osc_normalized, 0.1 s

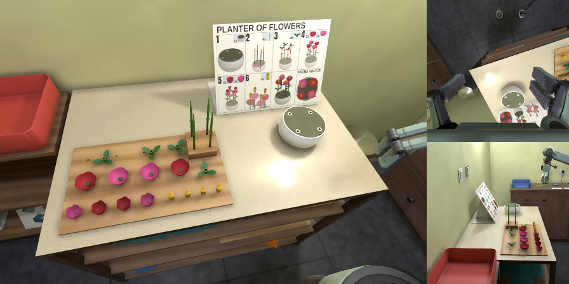R 494 -166 287, 0 0 -100, 0 100 0, 120. Base. Camera 229 197 629, 59 3 -81, 13 -99 6

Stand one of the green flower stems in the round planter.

[0.020, 0.049, -0.012, 0.000, 0.000, 0.000, -0.33, 0.000, 0.000, 0.000]
